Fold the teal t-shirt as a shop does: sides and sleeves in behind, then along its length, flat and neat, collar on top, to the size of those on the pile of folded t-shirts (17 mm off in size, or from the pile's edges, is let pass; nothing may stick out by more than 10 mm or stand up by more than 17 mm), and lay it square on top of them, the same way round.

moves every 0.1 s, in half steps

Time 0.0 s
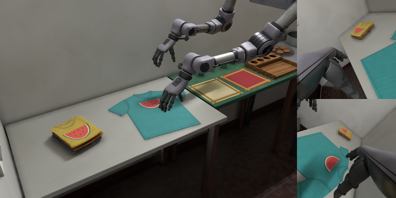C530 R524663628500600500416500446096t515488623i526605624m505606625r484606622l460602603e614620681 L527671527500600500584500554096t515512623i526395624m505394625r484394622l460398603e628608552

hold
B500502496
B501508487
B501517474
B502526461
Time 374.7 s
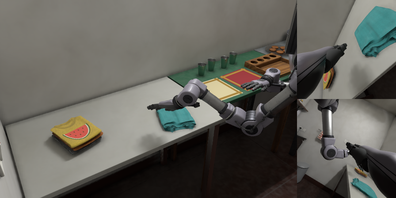C530 R635682552453568444444428459029t555604574i530643597m505654602r480644598l456622585e744671570 L516693520464590476552499415030t555396574i530357597m505347602r480356598l456378585e616682501

R524484494494504500500 L486498477490492507500
R522486495494504500500 L487498479490494505500
R522490497494504500500 L489500479492494505500
R520492497496504498500 L489498479492494507500
R518494497496504498500 L491502479492494505500
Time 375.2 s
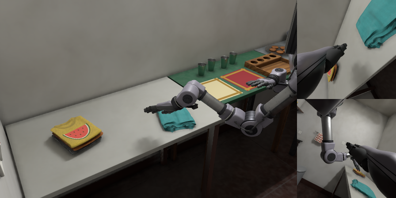C530 R641679551451566443442426465029t555604574i530643597m505654602r480644598l456622585e751663566 L513693514461586468557495418030t555396574i530357597m505347602r480356598l456378585e615682500

R516494499496504498500 L491500481492496505500
R514498499496504498500 L491500483494496504500
R508498499 L495500488496496504500
R504500500
L500500500
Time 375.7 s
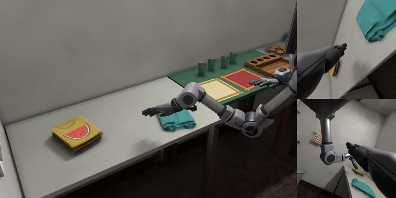C530 R643678550450565442441426468029t555604574i530643597m505654602r480644598l456622585e753659563 L511693510460584463560493421030t555396574i530357597m505347602r480356598l456378585e615682499

hold
hold
Lt506503502i500503503m500501501
Lt521523514i499510511m500508508r500503503l500501501
Lt520552533i497524521m500524518r501511510l501504506
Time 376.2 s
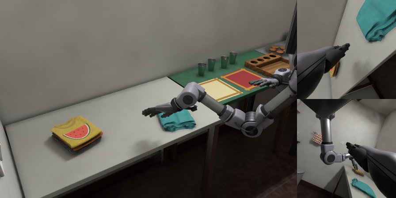C530 R643678550450565442441426468029t555604574i530643597m505654602r480644598l456622585e754659563 L511693510460584463560493420036t569408581i530362604m505352607r480357600l456378585e615682500

Lt494579545i496533523m500533519r502520516l503511512
Lt449590537i497525516m500530513r503526517l503514513
Lt445566519m500521507l503515512
Li499506503m500513503r501513506
Lt482515497m500508501r501511504l501505504
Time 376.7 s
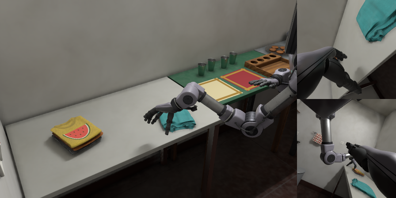C530 R643678550450565442441426468029t555604574i530643597m505654602r480644598l456622585e753659563 L511693510460584463560493420096t522507625i526394624m505391626r483387619l460396602e615682500

Lt491507498l501503502
Ll500501501 B499498494
B498496482
B495492465
B492489449
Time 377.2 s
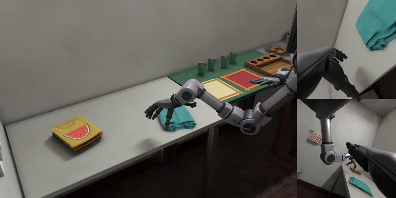C530 R646678554446565446439426472029t555604574i530643597m505654602r480644598l456622585e756659561 L512693523457583465555493417096t515512623i526395624m505394625r484393621l460398603e615682504

B490487438
B489486431
B489485427
B489485428
B490486435
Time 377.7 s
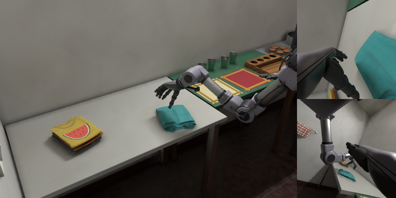C530 R661678568434565461434426488029t555604574i530643597m505654602r480644598l456622585e769659547 L523693571450584477532493406096t515512623i526395624m505393625r484393621l460398603e618682526

B492489447
B494492461
B497496477
hold
hold
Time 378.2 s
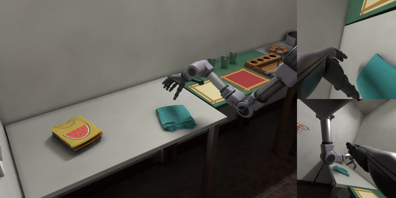C530 R668678571431565468433426495029t555604574i530643597m505654602r480644598l456622585e774659538 L531693588448584482523493403096t515512623i526395624m505393625r484393621l460398603e621682536

hold
hold
hold
hold
hold
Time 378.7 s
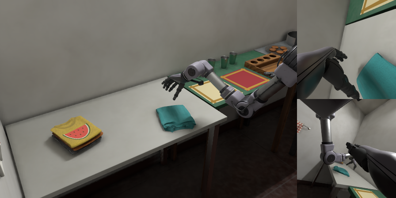C530 R668678571431565467433426495029t555604574i530643597m505654602r480644598l456622585e774659539 L530693588448584482523493403096t515512623i526395624m505393625r484393621l460398603e621682536

hold
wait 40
L500504502t500492501i499506501m500503500r500504500l501502501
L500508502502500500500t500489501i499510501m500507500r501507500l501505503
L500510502t500487501i499512501m500510500r501510500l502507504
L498510502502500500500t500489500i499511500m500511500r501510500l501507503
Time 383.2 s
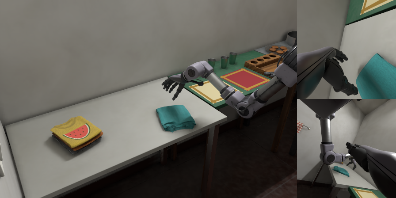C530 R668678571431565467433426495029t555604574i530643597m505654602r480644598l456622585e774659539 L530694588448584483523494403084t515502624i525405626m505400625r485401621l461402605e622682536

L498510504502500502500t500489500i499510500m500511500r501510500l501507503
L498512504504500502500t500489500i499510500m500511500r501510500l501506502
L500514504t500489500i499510500m500511500r501511500l501506501
L500514502502500500500t500489500i499511500m500511500r501511500l502508501
L500514504504500502500t500490500i499511500m500511500r501511500l502508499
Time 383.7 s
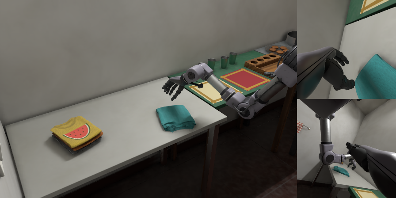C530 R668678571431565467433426495029t555604574i530643597m505654602r480644598l456622585e774659539 L530697589448584485523497403050t515485624i523421626m505418625r486418621l465418611e622683535

L498516504t500498500i500505500m500511500r501511500l501505498
L500516504504500500500t500498500i500504500m500505500r500505500
L498514502504500500500t500498500m500504500r500504500l500501499
L498516502504502502500l501504500
L500518502504502502500t500497500i500502500l501505500
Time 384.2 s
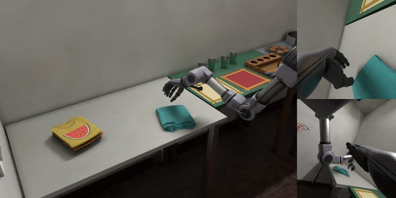C530 R668678571431565467433426495029t555604574i530643597m505654602r480644598l456622585e774659539 L530701590447584488523500403036t515479624i523429626m505428625r487428622l466424609e624684533

L500518502t500489498i500506498m500504499
L500516500504500500500t500499500i500499500m500501500
L500516500i500498500m500499500
L500518500502500502500
L500518500
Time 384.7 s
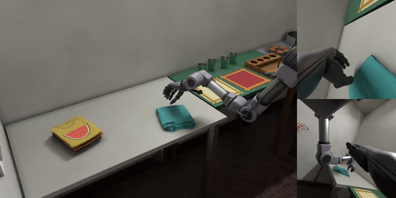C530 R668678571431565467433426495029t555604574i530643597m505654602r480644598l456622585e774659539 L530706591446584490522503403033t515477624i523429625m505429625r487428622l467428609e625685531

L500518500
L500518500
L500518500
L500518500
L500516500
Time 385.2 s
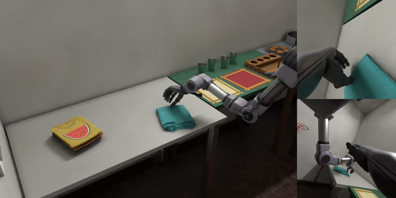C530 R668678571431565467433426495029t555604574i530643597m505654602r480644598l456622585e774659539 L530710591446584490522503403034t515477624i523429625m505428625r487428622l467428609e626686530

L500512500
L500512500
L500512500
L500510500
L500508500
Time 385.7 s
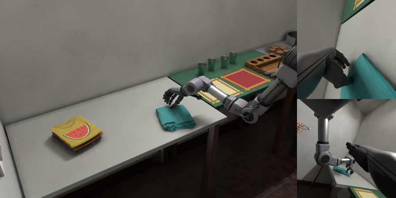C530 R668678571431565467433426495029t555604574i530643597m505654602r480644598l456622585e774659539 L530713591446584490522503403034t515477624i523429625m505428625r487428622l467428609e626686530

L500508500
L500508500
L500506500
L500506500
L500506500t499501500
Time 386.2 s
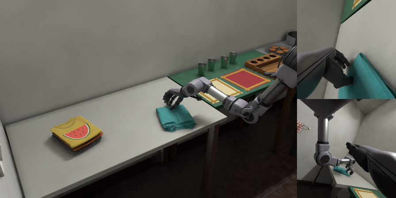C530 R668678571431565467433426495029t555604574i530643597m505654602r480644598l456622585e774659539 L530715591446584490522503403034t515477624i523429625m505428625r487428622l467428609e626686530

hold
hold
Lt501501500
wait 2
L500502496t501498500i500502500m500502500r500502500l501503500
L501502492t501496500i500504500m500505500r500505500l501505500
L501502490i500504500l501505500
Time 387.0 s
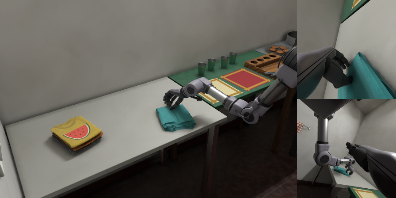C530 R668678571431565467433426495029t555604574i530643597m505654602r480644598l456622585e774659539 L530715590446584490522503403028t514475624i522432625m505431625r487431622l467432609e626686529

L501502490t501497500i500504500m500505500r500505500l501505500
L501502492t500498500i500504500m500505500r500505500l501504500
L503502492t500498501i500504500m500505500r500505500l501504500
L503502492t500498501i500505500m500505500r500505500l501504500
L502502494t501498501i500505500m500505500r500505500l501504500
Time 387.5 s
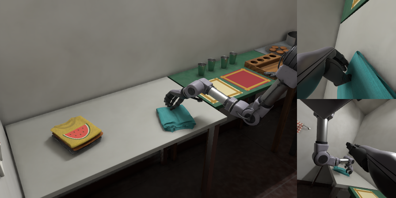C530 R668678571431565467433426495029t555604574i530643597m505654602r480644598l456622585e774659539 L530715588446584490522503403015t514469624i522438625m505439625r488439622l469438609e627687527

L500502494t501497500i500505500m500505500r500505500l501504500
L502502494t501496500i500505500m500505500r500505500l501504500
L502502494t501496500i499506500m500505500r500505500l501504500
Lt501496500i499506500m500505500r500505500l501504500
Lt501495500i499507499m500505500r500505500l501504500
